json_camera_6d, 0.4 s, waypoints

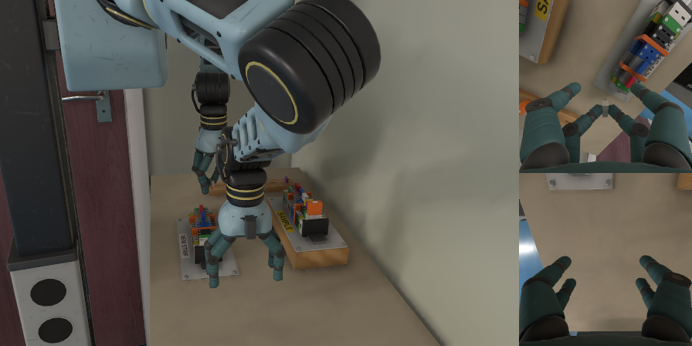R -26 164 759, -3 92 39, 98 -6 21, 92, tips 19 -54 131, 19 54 131, -19 54 131, -19 -53 131. L -104 19 1054, -2 92 40, -73 26 -63, 67, tips 18 41 131, 19 -41 131, -19 -10 132, -19 10 132. Base. Camera 542, 3 -92 -39
{"right": {"position": [-0.026, 0.164, 0.759], "rotation": [-0.212, -0.383, 0.899, 0.977, -0.058, 0.205], "gripper": 0.092, "thumb": [0.019, -0.054, 0.131], "index": [0.019, 0.054, 0.131], "middle": [-0.019, 0.054, 0.131], "ring": [-0.019, -0.053, 0.131]}, "left": {"position": [-0.104, 0.019, 1.054], "rotation": [0.683, 0.307, -0.663, -0.731, 0.259, -0.632], "gripper": 0.067, "thumb": [0.018, 0.041, 0.131], "index": [0.019, -0.041, 0.131], "middle": [-0.019, -0.010, 0.132], "ring": [-0.019, 0.010, 0.132]}, "base": [0.000, 0.000, 0.000]}

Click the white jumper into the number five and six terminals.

{"right": {"position": [-0.026, 0.164, 0.759], "rotation": [-0.210, -0.393, 0.895, 0.977, -0.064, 0.202], "gripper": 0.092, "thumb": [0.019, -0.054, 0.131], "index": [0.019, 0.054, 0.131], "middle": [-0.019, 0.054, 0.131], "ring": [-0.019, -0.053, 0.131]}, "left": {"position": [-0.114, 0.068, 0.959], "rotation": [0.230, 0.386, -0.893, -0.973, 0.080, -0.216], "gripper": 0.066, "thumb": [0.018, 0.042, 0.131], "index": [0.019, -0.042, 0.131], "middle": [-0.019, 0.002, 0.127], "ring": [-0.019, -0.003, 0.127]}, "base": [0.000, 0.000, 0.000]}
